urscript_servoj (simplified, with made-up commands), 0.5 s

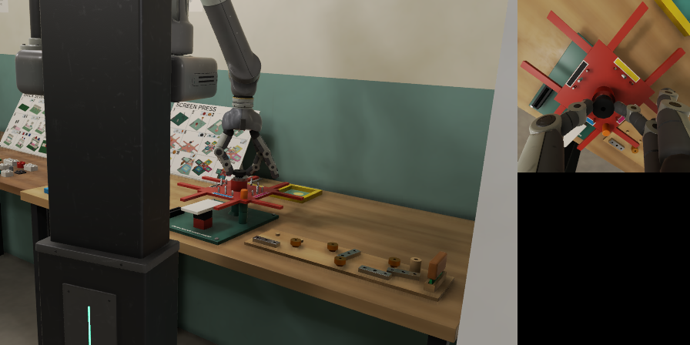R joints -23 52 -29 120 58 30 0, 496 -22 945, 0 1 -100, 40 -92 -1, 33, tips 0 -29 176, 30 102 174, 0 27 178, -30 99 175. Torso joints 975. Base. Camera -848 -532 1267, 92 31 -22, 33 -94 5
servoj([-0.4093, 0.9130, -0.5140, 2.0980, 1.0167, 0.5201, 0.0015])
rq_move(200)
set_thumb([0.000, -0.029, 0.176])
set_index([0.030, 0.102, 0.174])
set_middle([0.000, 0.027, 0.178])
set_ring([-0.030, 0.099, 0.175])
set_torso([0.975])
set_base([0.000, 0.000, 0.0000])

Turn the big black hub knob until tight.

servoj([-0.6009, 1.0194, -0.7243, 2.1110, 1.1781, 0.7065, 0.9492])
rq_move(226)
set_thumb([0.000, -0.015, 0.171])
set_index([0.030, 0.108, 0.170])
set_middle([0.000, 0.003, 0.169])
set_base([0.000, 0.000, -0.0002])
